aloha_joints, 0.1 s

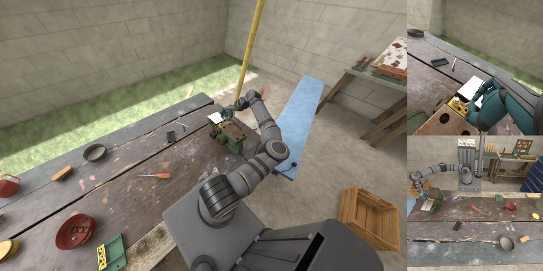R joints 100 91 96 71 -60 77 -22, 389 -357 964, -9 41 -91, 99 -1 -10, 2, tips 15 28 90, 15 47 92, 6 37 56. Torso joints 593. Base. Head -38 52. Camera -2 110 1559, 49 -39 -78, -62 -78 0
[1.748, 1.594, 1.679, 1.238, -1.040, 1.344, -0.381, 0.03, 0.015, 0.028, 0.090, 0.015, 0.047, 0.092, 0.006, 0.037, 0.056, 0.593, 0.000, 0.000, 0.000, -0.669, 0.899]

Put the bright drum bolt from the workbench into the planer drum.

[1.764, 1.593, 1.677, 1.271, -1.058, 1.316, -0.381, 0.00, 0.015, 0.032, 0.088, 0.016, 0.044, 0.090, 0.006, 0.037, 0.056, 0.593, 0.000, 0.000, 0.000, -0.667, 0.899]
